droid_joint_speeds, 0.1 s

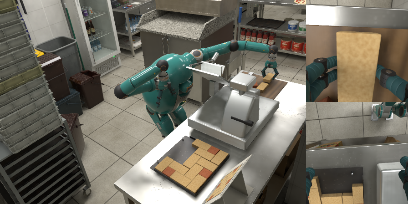R joints 134 118 -66 128 131 -114 -40, 272 -358 262, 0 0 -100, 0 100 0, 126, tips 0 -75 146, 12 74 147, -12 74 147. L joints 93 85 -70 55 -81 89 -7, 548 573 50, 1 -1 -100, 100 1 1, 49, tips 0 33 145, 12 -33 147, -12 -33 147. Torso joints 405. Base. Camera 1237 -1364 1190, -61 56 -56, 73 67 -12

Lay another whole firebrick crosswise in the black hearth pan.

[0.00, 0.00, 0.00, 0.00, 0.00, 0.00, 0.00, 0.00, 0.000, 0.000, 0.000, 0.000, 0.000, 0.000, 0.000, 0.000, 0.000, -0.07, 0.67, 0.14, 1.00, 0.17, 0.11, -0.29, 0.73, 0.000, 0.010, 0.005, 0.000, 0.000, 0.000, 0.000, 0.000, 0.000, 0.000, 0.000, 0.000, 0.00]
